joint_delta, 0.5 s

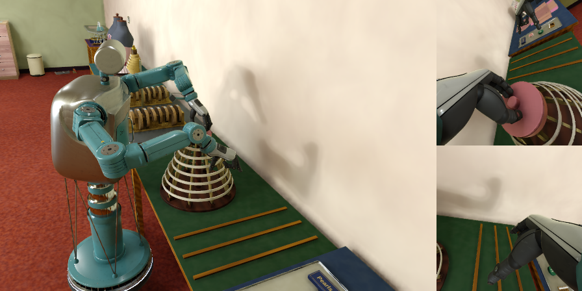R joints 86 60 -66 91 -107 61 -137, 618 -316 313, 8 31 -95, 99 -11 5, 70, tips 15 -12 123, 15 101 125, 6 43 74. L joints 114 26 -92 108 74 -68 58, 495 8 340, -2 0 -100, -87 50 1, 43, tips 15 -18 124, 21 -76 125, 4 -75 126. Torso joints 279. Base. Camera 566 -1423 950, 1 90 -44, 100 0 4

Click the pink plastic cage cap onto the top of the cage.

R500500500500500500500501t500500500i500503499m500501500 L528549534514554472455528t500516500i500484500m500484500
